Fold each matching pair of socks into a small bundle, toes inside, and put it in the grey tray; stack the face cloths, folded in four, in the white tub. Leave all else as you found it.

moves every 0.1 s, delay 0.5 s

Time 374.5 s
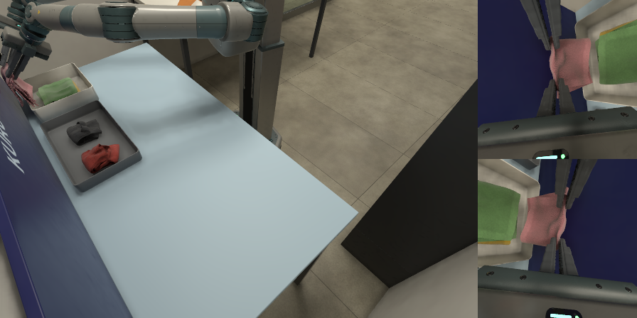C553 R277648473464568436447428454008e350614585 L291648456432568473553571546008e416591443

R511502509504500495500e500494498 L511501508504499496500
R514500512505500494500 L515500511505500495500
R517500514506500494500 L517500513505500494500
R518500515506500494500 L519501514505500493500
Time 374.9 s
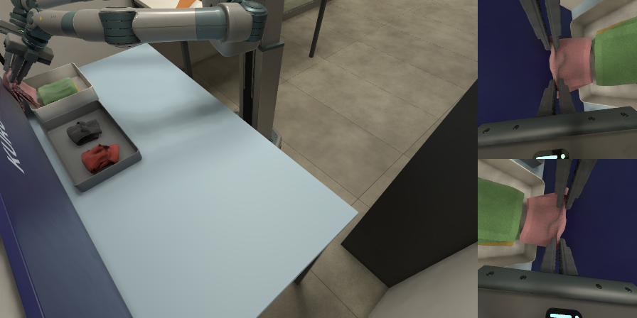C553 R277653473464569437446430453008e350615585 L291653456433569474554570546008e416593443

R519501515505500494500 L519501514505500494500
R519501515505500495500 L519501515505500494500
R519502516504500495500 L520501516505500495500e501496499
R520502516504500495500 L520502516504499495500
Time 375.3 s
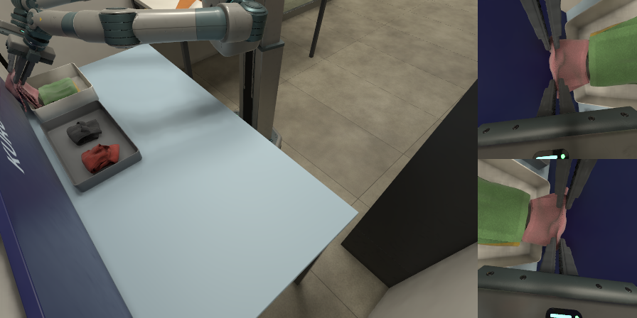C553 R279654475468574440443435450008e350613586 L294654459436573477557565549008e416593442

R520502516504500496500 L520503516504500495500
R519503516504500496500 L520503515503500496500
R517502514504500497500 L517503513503500496500
R514502511503500497500 L515502511
